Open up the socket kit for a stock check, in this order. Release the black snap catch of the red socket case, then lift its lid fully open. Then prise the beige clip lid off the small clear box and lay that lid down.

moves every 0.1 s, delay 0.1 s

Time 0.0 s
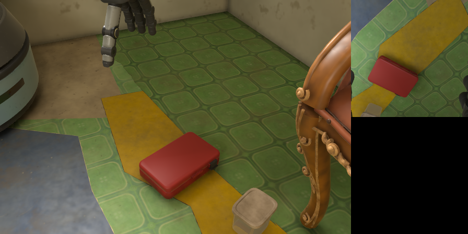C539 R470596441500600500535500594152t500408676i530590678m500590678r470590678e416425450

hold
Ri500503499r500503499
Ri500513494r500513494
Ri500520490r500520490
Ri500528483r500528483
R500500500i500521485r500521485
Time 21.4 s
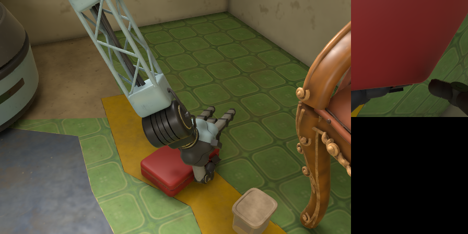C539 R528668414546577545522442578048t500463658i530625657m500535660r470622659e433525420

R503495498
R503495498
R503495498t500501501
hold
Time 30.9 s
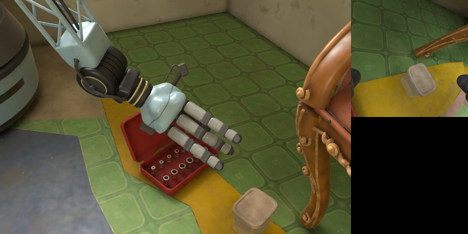C539 R522629388583554487513459410140t500417676i530623658m500581678r470625657e411489387

R516511478514526496500
R516512477514526495500
R516515480513525495500
R515520483512523495500
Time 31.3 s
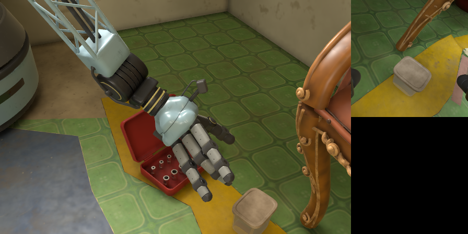C539 R528634378578554469476479405140t500417676i530623658m500581678r470625657e413497389

R513526488510520494500
R510530492508518494500
R508526497505513495500
R506516498502508497500
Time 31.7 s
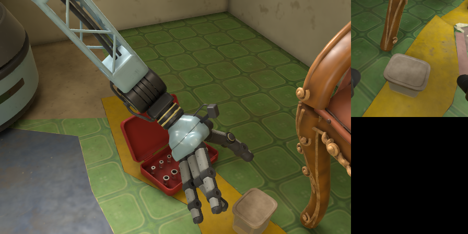C539 R532645373572554456450496414140t500417676i530623658m500581678r470625657e416512393

R503507499501504499500
hold
hold
hold
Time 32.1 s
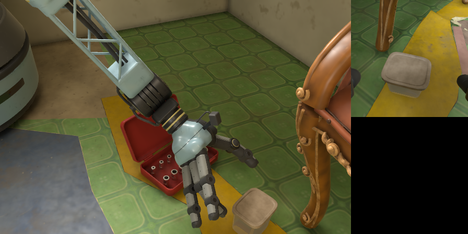C539 R533648372570553453445498416140t500417676i530623658m500581678r470625657e418518395

R503505499498500498500t500502500m500498500
R507511497497500497500t500505500m500494500
R511519496495499496500t500508500m500491500
R514522494494499494500t500510500m500495500
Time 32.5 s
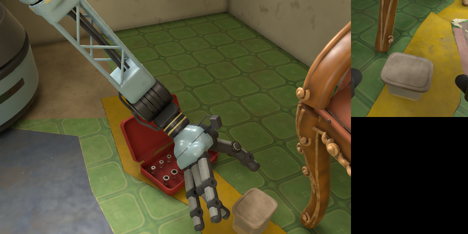C539 R535651372572550452445497416133t500421676i530623658m500576678r470625657e418521396

R514526494493499494500m500495500
R514524494493500494500t500500501i500501499m500495501
R512519493495500494500t500507502i500499501m500478502r500495504
R509516493496500495500t500497500i500502498m500498500r500500501
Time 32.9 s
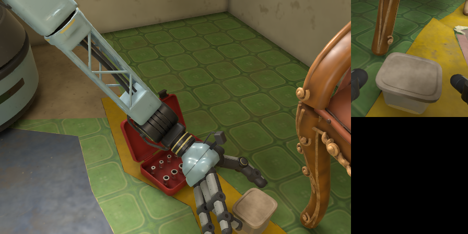C539 R542660369576540448446494416119t500427677i530623659m500569678r470625657e419538403

R507511493497500496500t500501499i500502498m500503499r500501499
R505508495498500497500t500501498
R502504497t500502499i500503497
hold
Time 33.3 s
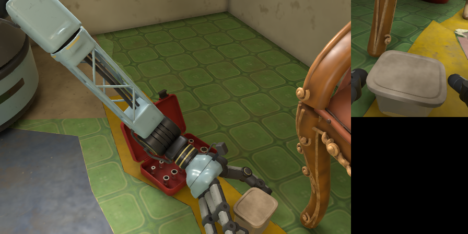C539 R544665366578534447446494416115t500429676i530622659m500567678r470624657e419550409

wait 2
Rt500504500i500502498m500497500
Rt500505500m500495500
Rt500505500m500495500
Ri500503497m500495500
Rt500502500m500495500
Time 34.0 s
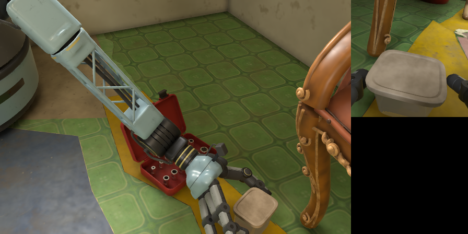C539 R544665366578534447446494416107t500434676i530621660m500564678r470624657e418551409

Rt500502500m500495500
Rt500503500m500495500
Rt500504500m500495500
Rt500504500m500495500
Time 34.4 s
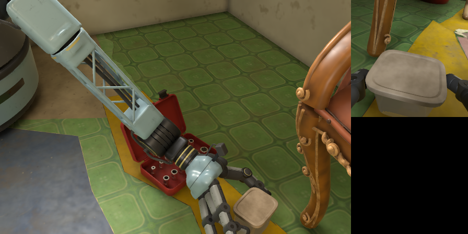C539 R544665366578534447446494416099t500436676i530621661m500558678r470624657e418551409

Rt500504500m500495500
Rt500504500m500495500
Rt500504500m500495500
Rt500504500m500495500
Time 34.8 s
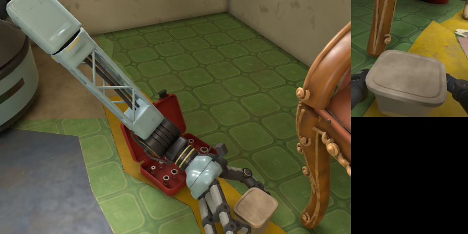C539 R544665366578534447446494416090t500440676i530621661m500553678r470624657e418551409

Rt500504500m500495500
Rt500510500i500502498m500483498r500497503
Rt500522498i500499501m500465493r500494505
Rt500532495i500495504m500451485r500493506
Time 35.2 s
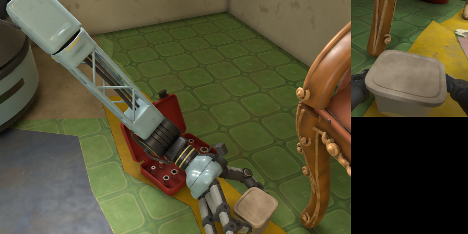C539 R544665366578534447446494416084t500443676i530620661m500550678r470624657e418551409

Ri500493505r500492506
Rt500534495i500492506m500449484r500492506
Ri500492505r500492506
Ri500492505r500492505
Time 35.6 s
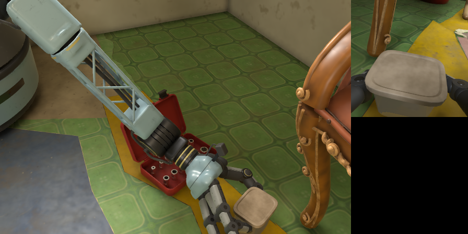C539 R544665366578534447446494416080t500445675i530613666m500548678r470615665e418551409

Ri500493504r500492505
Ri500493504r500492505
R501499500502500502500i500493504r500492505
R502499500505500507500i500494503r500492504
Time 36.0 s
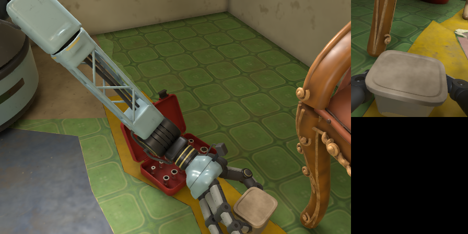C539 R544665366578534447446494416080t500445675i530604672m500549678r470605671e418551409

R502499500507501511500
R502500501508501513500
R501500502508501513500i500497501r500497501
R501500501508500514500
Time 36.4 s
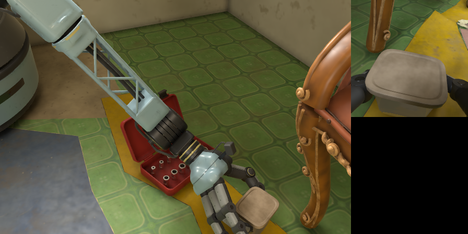C539 R545664366572547449445494416080t500446675i530598675m500549678r470597675e420544408

R501500501508500513500
R502499500508501512500e509484507
R502499501507501510500
R501500502505500507500e506492506
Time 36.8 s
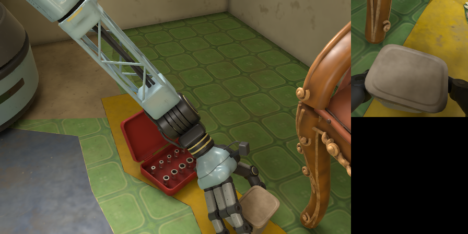C539 R545664366562564455446494416079t500446676i530595676m500548678r470595676e424535409

hold
R499501500
hold
R500500500500500500500
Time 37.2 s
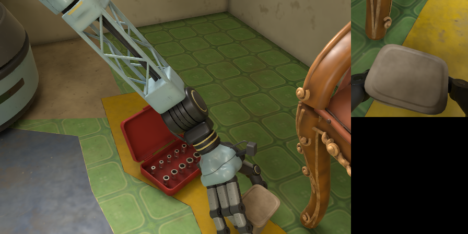C539 R545664367559569457446494416079t500446676i530595676m500548678r470595676e426533410

hold
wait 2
Rt500529495i500499500m500454486
Rt500513499m500478497
Rt500499500i500501500m500500501
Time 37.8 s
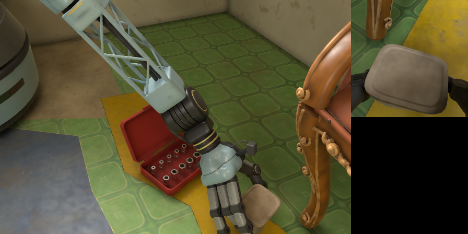C539 R546664367559569457446494416080t500445676i530594676m500548678r470595676e426533410

Ri500501500
Rm500501500
Rt500499500
Rt500498500m500501499
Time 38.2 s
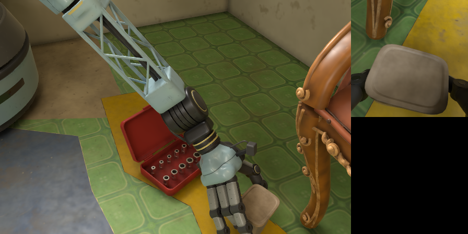C539 R545664367559569458446494416084t500444676i530596676m500551679r470595676e426533411

Rt500492501i500505497m500505500r500505497
Rt500483501i500516491m500514500r500516492
Rt500480500i500517490m500518500r500517491
Ri500516490r500519488
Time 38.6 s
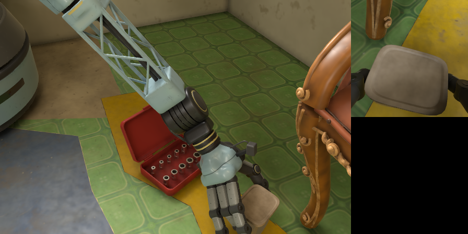C539 R545664367559569458446494416104t500433677i530605671m500560679r470605671e426533411

Rt500493499i500513490r500514489
Ri500511491r500511491
R500500500500501499500t500501500i500508494
R500501500500503499500t500502500
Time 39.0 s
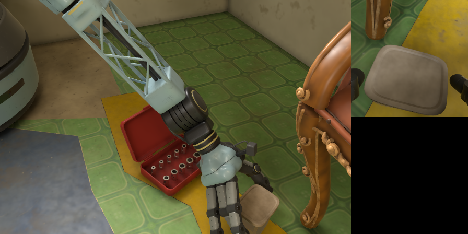C539 R545664367559569457446494416124t500423676i530621659m500570678r470622659e426533411

R499501500500505498500r500502499
R500500500499506496500t500502500
R499498500498507495500t500503500
R500495501498507494500
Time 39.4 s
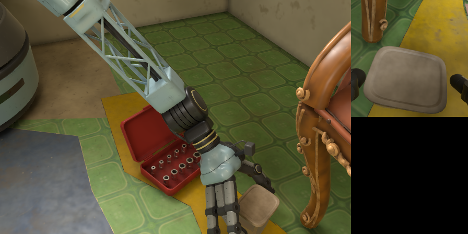C539 R545664367558566453440496420122t500425676i530625657m500570678r470625657e426535411

R500490500499506495500
R499489500499505496500
R499488500
R500491500
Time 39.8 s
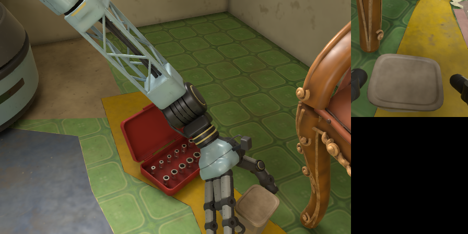C539 R545660367558562447434498425120t500427676i530624657m500570678r470625657e426534411

R500493499
hold
hold
hold
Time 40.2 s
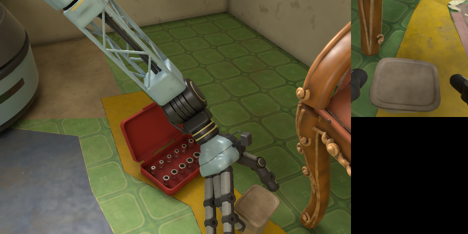C539 R545658367558561447434498425120t500427676i530624657m500570678r470625657e426531410

R501500503499502499500t500501500m500498500
R502500505499504499500t500505500m500494500
R502501505t500508500m500491500
Rt500511500m500490500
Rm500489500
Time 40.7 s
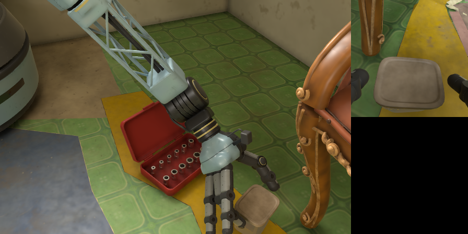C539 R545658368557561444431498428111t500430676i530624657m500565678r470625657e427533412

Rt500507500m500489500
Rt500506499m500495500
Rt500496500m500498500
Rt500499500i500498502m500493500r500497503
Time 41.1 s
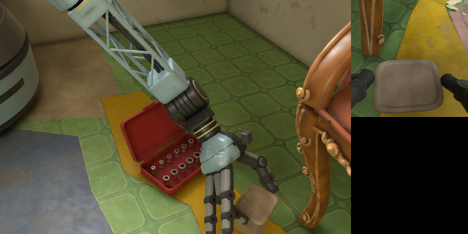C539 R545658368557561444431498428095t500438676i530624657m500556678r470625657e427533412

Rt500502501i500493506m500489500r500493506
R500499500t500505501i500491508m500491500r500493506
R500495500t500511500i500491507m500488499r500492506
R499491500i500491507r500492506
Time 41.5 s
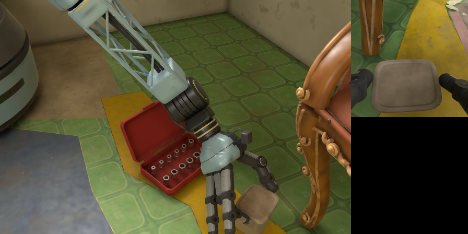C539 R545658368557560444431498428094t500435676i530619662m500553678r470619662e427533412

R496485500i500494504r500492506
R491483502501500502500t500508500i500497502r500492505
R478485504503500505500m500487499r500492505
R462493506505500508500i500497502r500493504
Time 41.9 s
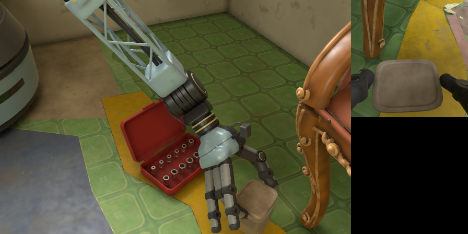C539 R544653369557561444431498428093t500437676i530609670m500554678r470610669e427526409

R451498508507501510500r500493504
R449500508508501510500
R457500508507501509500r500495502
R469501505505500507500
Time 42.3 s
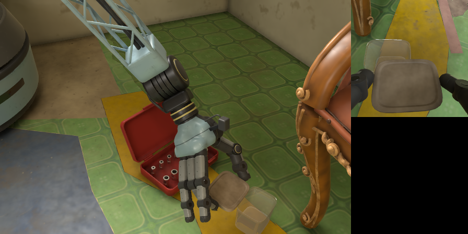C539 R526651372549571450431496428093t500437676i530606671m500554678r470601674e422510400

R484501503r500497501
R494501501501500502500r500496502
hold
R500499500500501501500
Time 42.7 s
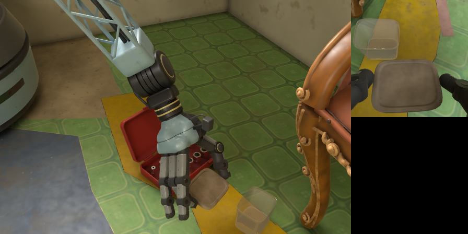C539 R518652373545576453431495427093t500437676i530606671m500554678r470597675e420505397

hold
hold
R500508500501500501500
R500517500502500502500e501516501
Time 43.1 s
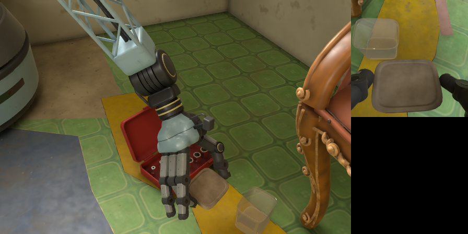C539 R518651373543576452431495428093t500437676i530606671m500554678r470594677e421505397

R500529501503500504500
R501533499503500505500
R501532500502500504500
R500524499501500503500
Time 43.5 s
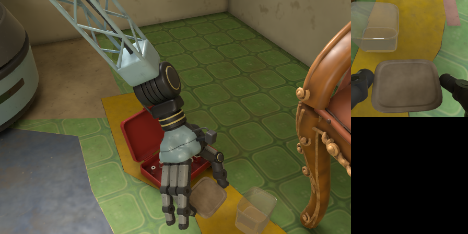C539 R518662374540580455431494428093t500437676i530606671m500554678r470594677e422513400

R500516501
R499512500
R499509500
R500507500
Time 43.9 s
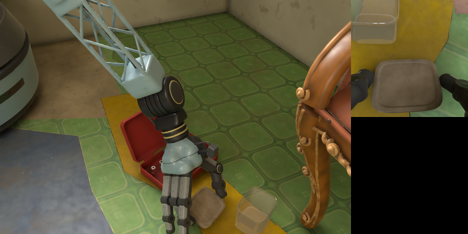C539 R518670373537582456431493428093t500437676i530606671m500554678r470594677e423520402

hold
hold
hold
hold
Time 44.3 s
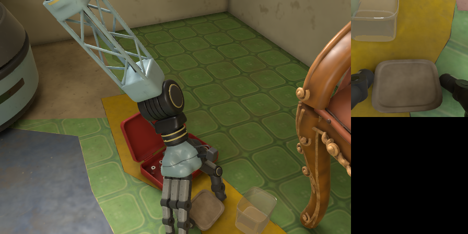C539 R518672373537582456431493428093t500437676i530606671m500554678r470594677e423522403

Rt500506500m500491500
Rt500502500m500497500
Rt500499500m500501500
hold
Rt500499500
Rt500499500m500501500
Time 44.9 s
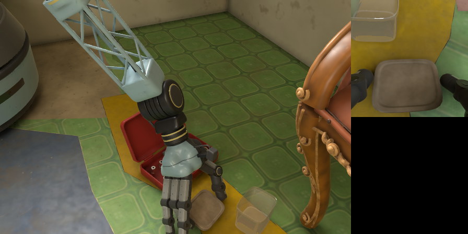C539 R518672373537582456431493428097t500435676i530606671m500555678r470594677e423522403

Rt500497500m500503500
Rt500493500i500506496m500509500r500510495
Rt500491500i500510493m500512500r500517491
Rt500490500m500513500r500523486
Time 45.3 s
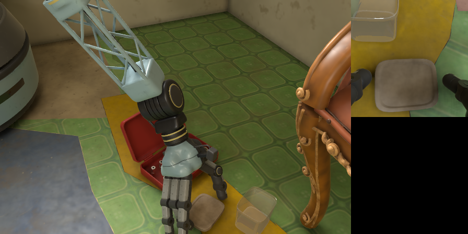C539 R518672373537582456431493428106t500432676i530609670m500561678r470600674e423522403

Rt500490500i500508494m500511500
Rt500490500i500507494m500511500r500511491
Ri500506495r500507494
Rt500498500i500505496r500505495
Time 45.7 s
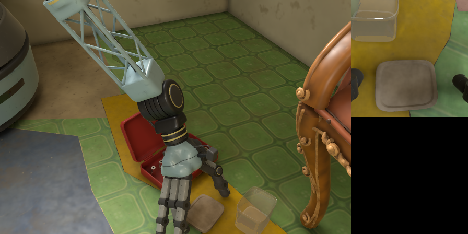C539 R518672373537582456431493428133t500420676i530618663m500576678r470620661e423522403

Rt500501500i500505496r500504497
Ri500504496
Ri500503497
R500499500i500503497
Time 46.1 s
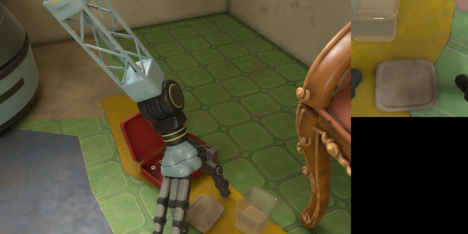C539 R518672373537582456431493428135t500420676i530622660m500578678r470625657e423522403

R500497500i500505496
R499493501500500499500
R498487502499500497500i500503497
R495478503498500496500
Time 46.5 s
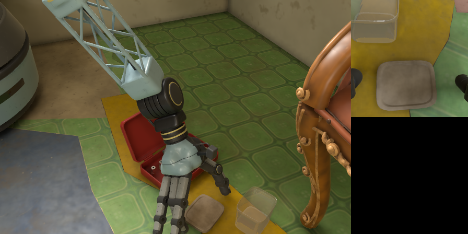C539 R517669374539581456431494428135t500420676i530625657m500578678r470625657e423519402

R491470505497500494500
R484460508495500491500
R476455512493499489500e480467473
R473450514491499487500
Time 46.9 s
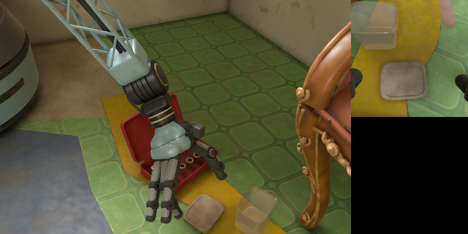C539 R513656376546574451431496428135t500420676i530625656m500578678r470625657e420510397

R473451514491500487500
R478459512493500488500
R484471507495500491500
R492486503i500499501
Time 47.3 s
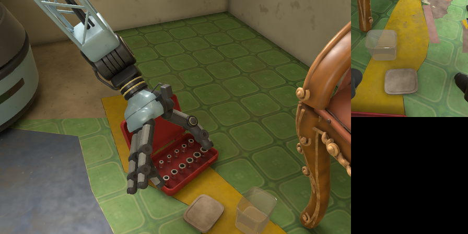C539 R503637381558560445431500428135t500420676i530625656m500578678r470625657e412498388

R497495501
R499500500499500500500
hold
hold
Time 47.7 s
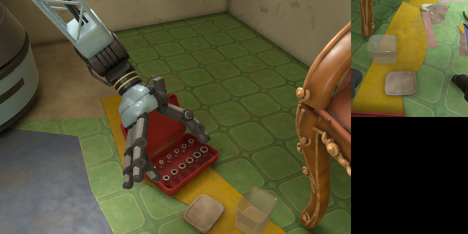C539 R502635382559557444431500428135t500420676i530624657m500578678r470625657e411496387

hold
hold
hold
hold
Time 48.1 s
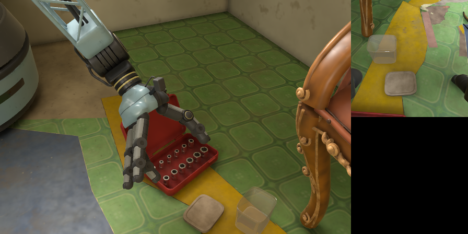C539 R502635382559557443431500428135t500420676i530624657m500578678r470625657e411496387

hold
hold
hold
hold
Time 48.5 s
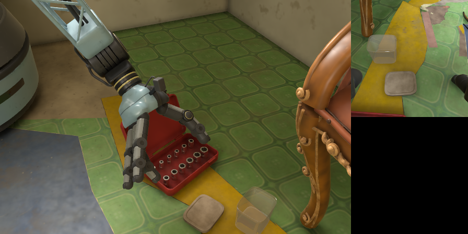C539 R502635382559557443431500428135t500420676i530624657m500578678r470625657e411496387

done
